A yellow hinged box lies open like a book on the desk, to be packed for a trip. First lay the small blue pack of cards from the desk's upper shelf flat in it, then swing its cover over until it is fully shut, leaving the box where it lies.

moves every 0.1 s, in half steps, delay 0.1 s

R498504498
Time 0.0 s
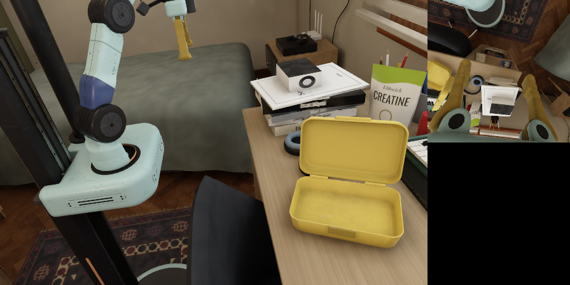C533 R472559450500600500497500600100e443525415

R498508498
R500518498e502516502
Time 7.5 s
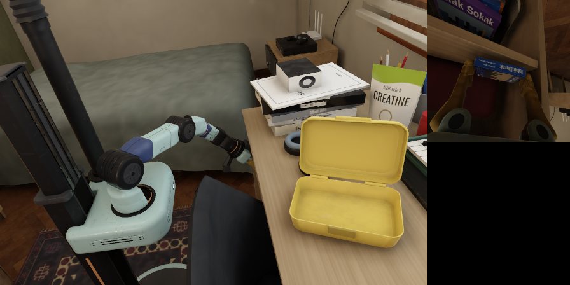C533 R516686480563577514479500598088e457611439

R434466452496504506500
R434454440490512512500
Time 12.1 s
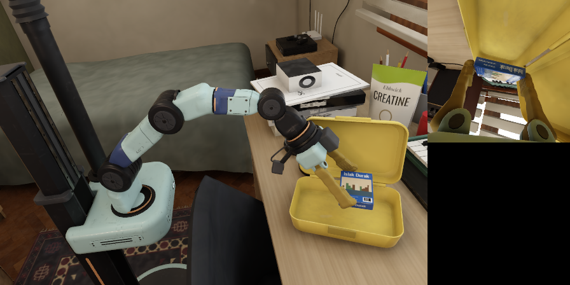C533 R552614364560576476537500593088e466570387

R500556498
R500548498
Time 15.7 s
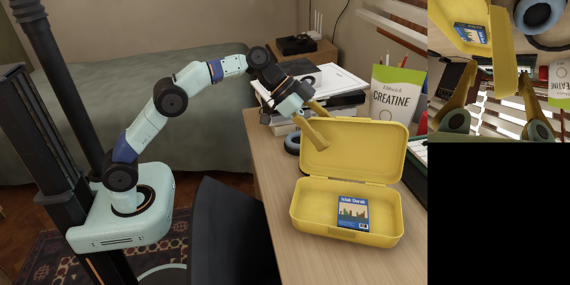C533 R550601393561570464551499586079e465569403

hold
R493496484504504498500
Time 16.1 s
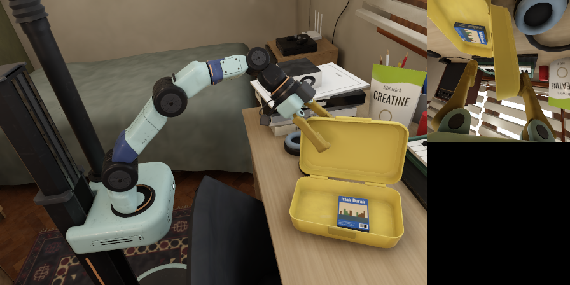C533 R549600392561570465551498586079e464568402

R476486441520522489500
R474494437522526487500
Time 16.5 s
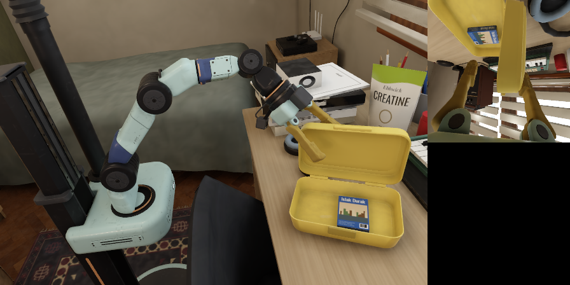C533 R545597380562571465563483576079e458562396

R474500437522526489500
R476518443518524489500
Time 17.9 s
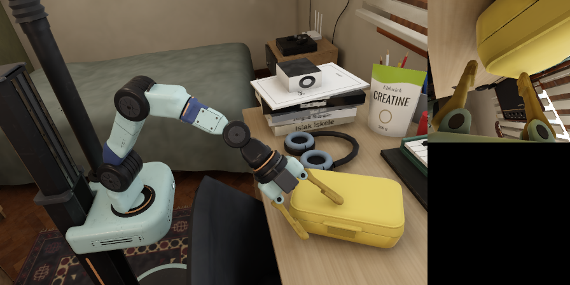C533 R534619352562571465578452540079e453560386

hold
hold
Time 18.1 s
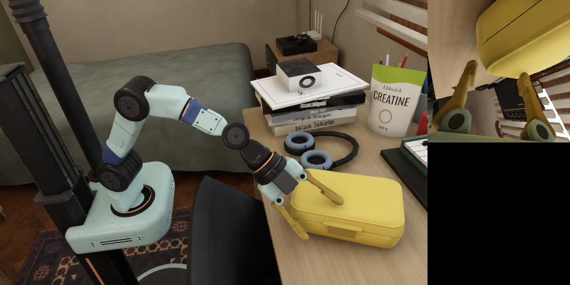C533 R534620352562570465578451540080e453560386

R496494496498500504500
R492474492498500504508
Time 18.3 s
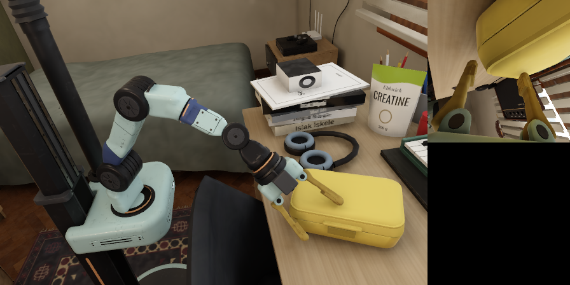C533 R534620352562570465577451540080e453560386

R482444487
R473426483500500500521
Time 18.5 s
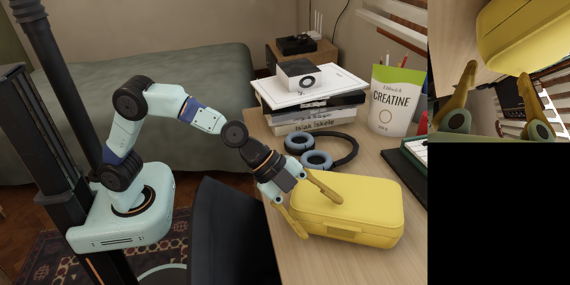C533 R534617351561570465578452540079e452559386

R469428481
R471444483
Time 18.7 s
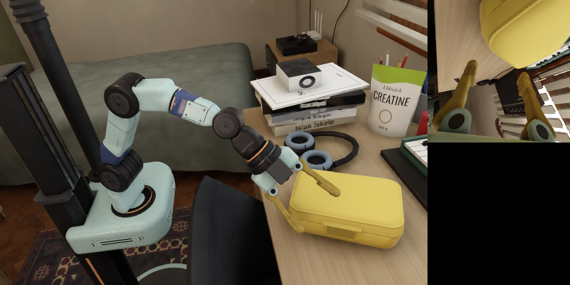C533 R531609349562570465578452540079e448557386

R482470489
R494490496
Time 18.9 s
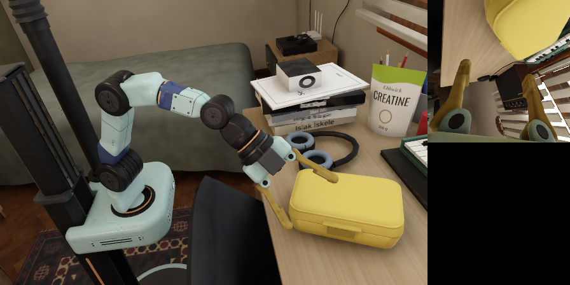C533 R527602347562570465578452540100e444555387

hold
hold
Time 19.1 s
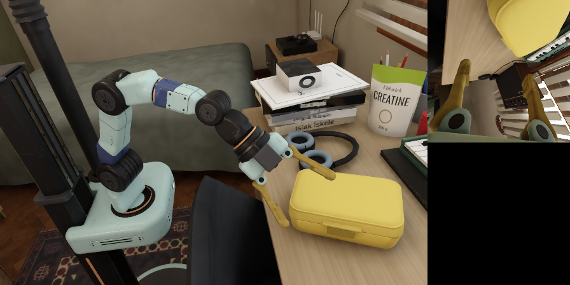C533 R527601347562571465578452540100e443555387

hold
hold
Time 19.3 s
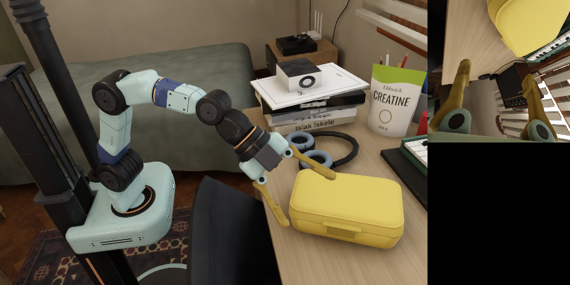C533 R527601347561570465578452540100e443555387

hold
hold
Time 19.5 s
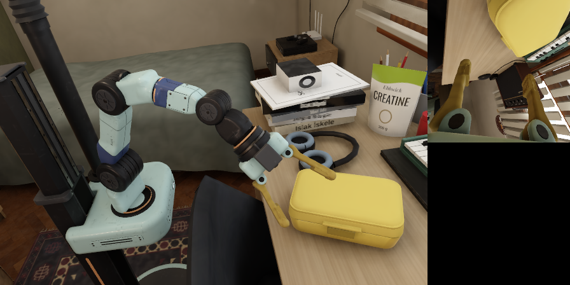C533 R527601347561570464578452540100e443555387

hold
hold
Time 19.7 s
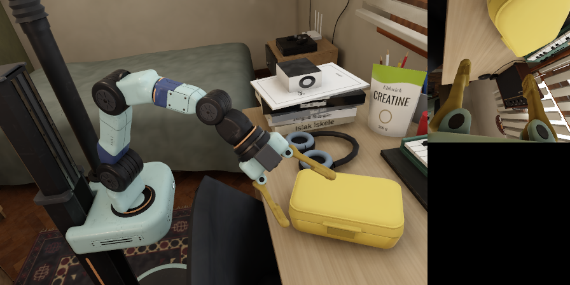C533 R527601347561570464578452540100e443555387

hold
hold
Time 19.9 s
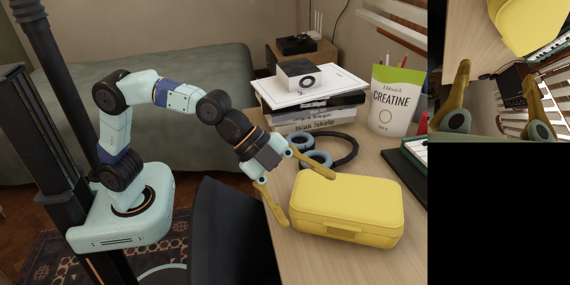C533 R527601347561570464578452540100e443555387

done
